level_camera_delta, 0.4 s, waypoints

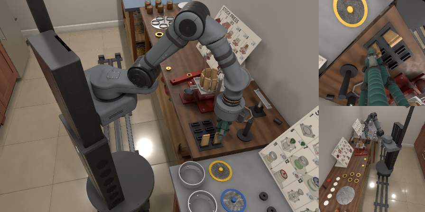R 248 775 582, 0 100 0, -98 0 -20, 14. Base. Camera 1648, -1 72 69, 100 1 0

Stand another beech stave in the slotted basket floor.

R506479506500500500486 B500500500
